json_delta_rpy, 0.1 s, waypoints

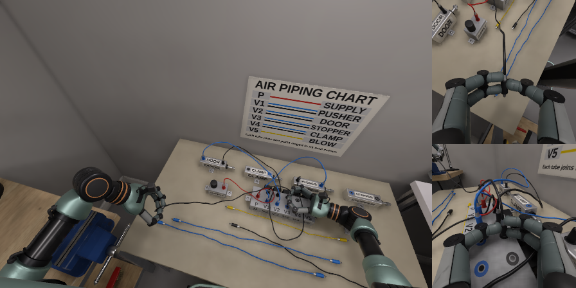R 505 -248 61, 42 89 -20, 91 -42 1, 3, tips 0 -12 129, 12 8 129, -12 10 132. L 357 207 171, 14 -51 -85, -96 -27 0, 3, tips 0 12 128, 12 -8 130, -12 -10 130. Base. Camera 128 10 770, 66 6 -75, 10 -100 0

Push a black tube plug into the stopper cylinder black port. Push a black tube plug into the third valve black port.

{"right": {"position": {"x": -1.5, "y": -1.0, "z": -11.8}, "rotation": {"roll": -0.5, "pitch": 0.6, "yaw": -0.2}, "grip": 0.00, "thumb": {"thumb_x": 0.0, "thumb_y": 15.7, "thumb_z": -11.2}, "index": {"index_x": 0.0, "index_y": -12.7, "index_z": -7.7}, "middle": {"middle_x": 0.0, "middle_y": -14.2, "middle_z": -9.1}}, "left": {"position": {"x": 1.4, "y": -1.1, "z": -0.4}, "rotation": {"roll": 0.0, "pitch": 0.3, "yaw": 0.1}, "grip": 0.00, "thumb": {"thumb_x": 0.0, "thumb_y": -14.9, "thumb_z": -9.5}, "index": {"index_x": 0.0, "index_y": 12.2, "index_z": -7.8}, "middle": {"middle_x": 0.0, "middle_y": 13.8, "middle_z": -8.2}}, "base": {"forward": -0.4, "left": -0.2, "turn_left": 0.0}}
